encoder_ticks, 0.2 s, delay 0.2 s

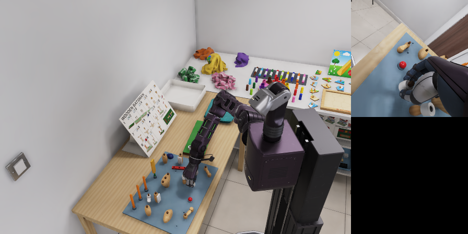R joints 22 75 -72 110 69 -17 -23, 319 -247 57, 0 -1 -100, 59 81 0, 16, tips 13 25 104, 20 55 105, 5 54 105, -8 34 48, -18 35 43. Torso joints 733. Base. Camera 392 758 1335, -1 -77 -63, -99 8 -8
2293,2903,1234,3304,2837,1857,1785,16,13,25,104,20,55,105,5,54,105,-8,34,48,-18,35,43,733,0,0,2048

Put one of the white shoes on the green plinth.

1904,2989,1555,3402,2248,1884,2487,2,14,39,100,19,49,103,4,47,102,-8,35,48,-18,34,43,733,0,0,2048
